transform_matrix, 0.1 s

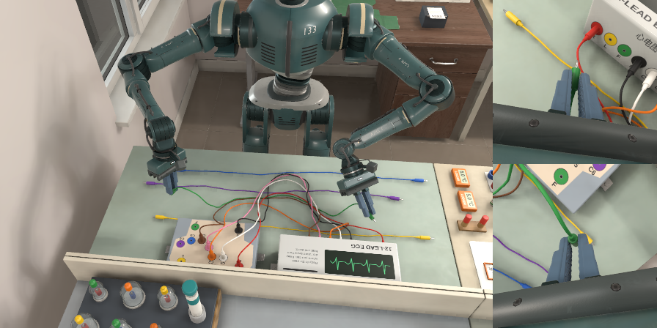R 531 -318 152, 21 2 -98, 84 -52 16, 10. L 495 278 66, 65 42 -64, 54 -84 -1, 10. Base. Camera 1301 48 1145, -66 -12 -74, -13 99 -4
right matrix: 0.503 0.840 0.205 0.531 0.855 -0.517 0.021 -0.318 0.124 0.165 -0.978 0.152; gripper: 0.010
left matrix: 0.541 0.539 0.645 0.495 0.333 -0.842 0.424 0.278 0.772 -0.014 -0.635 0.066; gripper: 0.010
base: 0.000 0.000 0.000

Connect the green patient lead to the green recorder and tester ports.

right matrix: 0.554 0.769 0.318 0.550 0.747 -0.629 0.218 -0.290 0.368 0.117 -0.923 0.142; gripper: 0.000
left matrix: 0.606 0.331 0.723 0.513 0.202 -0.944 0.262 0.269 0.769 -0.013 -0.639 0.060; gripper: 0.000
